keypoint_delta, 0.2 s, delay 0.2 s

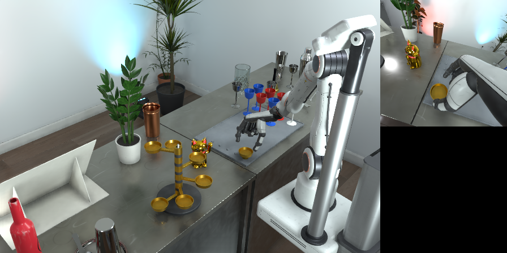R 274 1026 1514, -30 91 -28, -68 0 73, 55, tips 21 14 177, 22 118 178, 9 62 106, -15 58 94, -30 56 85. Base. Camera 1115, 0 53 85, 100 0 0

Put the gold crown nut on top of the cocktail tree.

R498500499503500497497500503t500500500i500500500m500500500r500500499l500500500 B500500500
